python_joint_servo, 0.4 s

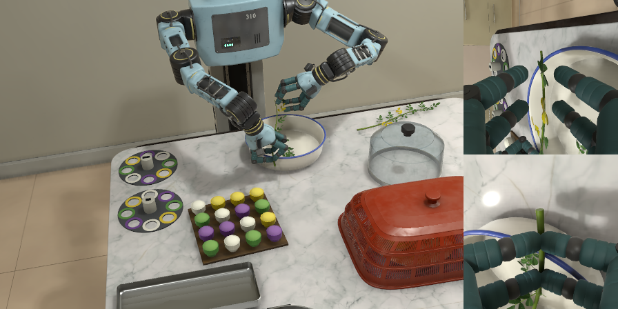R joints 84 2 -83 30 106 -82 126, 607 -12 816, -9 41 -91, -20 -90 -38, 0, tips 19 -6 109, 19 6 109, -19 6 109, -19 -6 109. L joints 54 48 -50 104 116 -78 -50, 420 65 894, -24 -77 -59, -1 61 -80, 22, tips 19 19 131, 19 -19 131, -19 -20 131, -19 19 131. Torso joints 568. Base. Camera 1951 -304 1786, -82 10 -57, 18 98 -9
right.servo_j([1.470, 0.037, -1.456, 0.521, 1.845, -1.434, 2.201])
right.gripper.move(0.000)
right.move_thumb(0.019, -0.006, 0.109)
right.move_index(0.019, 0.006, 0.109)
right.move_middle(-0.019, 0.006, 0.109)
right.move_ring(-0.019, -0.006, 0.109)
left.servo_j([0.936, 0.834, -0.873, 1.813, 2.025, -1.367, -0.873])
left.gripper.move(0.022)
left.move_thumb(0.019, 0.019, 0.131)
left.move_index(0.019, -0.019, 0.131)
left.move_middle(-0.019, -0.020, 0.131)
left.move_ring(-0.019, 0.019, 0.131)
torso.move(0.568)
base.move(0.000, 0.000, 0.000)

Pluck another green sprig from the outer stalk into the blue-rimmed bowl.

right.servo_j([1.467, 0.033, -1.457, 0.514, 1.844, -1.432, 2.197])
right.move_thumb(0.019, 0.001, 0.104)
right.move_index(0.019, -0.005, 0.100)
right.move_middle(-0.019, -0.004, 0.102)
right.move_ring(-0.019, 0.004, 0.101)
left.servo_j([0.935, 0.834, -0.873, 1.812, 2.024, -1.366, -0.874])
left.gripper.move(0.009)
left.move_thumb(0.019, 0.011, 0.131)
left.move_index(0.019, -0.014, 0.131)
left.move_middle(-0.019, -0.016, 0.131)
left.move_ring(-0.019, 0.025, 0.131)
